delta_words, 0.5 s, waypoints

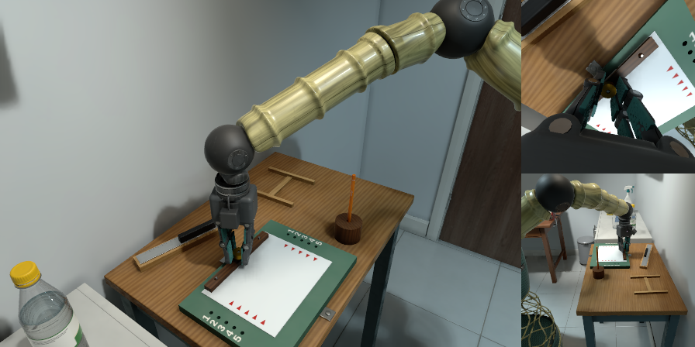R -65 543 572, 0 100 -1, 99 0 -16, 21. Base. Camera 1375, -2 53 85, 100 4 0

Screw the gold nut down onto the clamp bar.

R left 1 up 1 away 1 tipaway 1 cw 59 tipright 1 close 20 B500500500
